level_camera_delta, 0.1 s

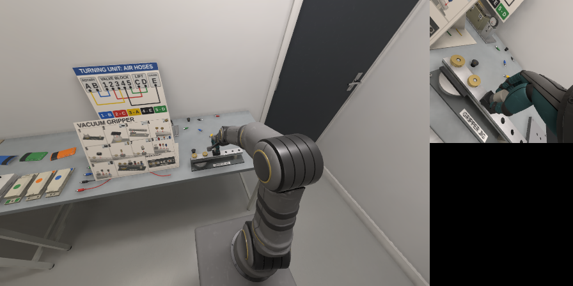R 6 560 495, 0 100 -1, -33 1 94, 20, tips 13 23 104, 18 55 105, 3 56 105. Base. Camera 1518, 0 72 69, 100 0 0

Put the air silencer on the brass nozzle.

R498500500500536500485t502512497i499491497m500495499 B500500500
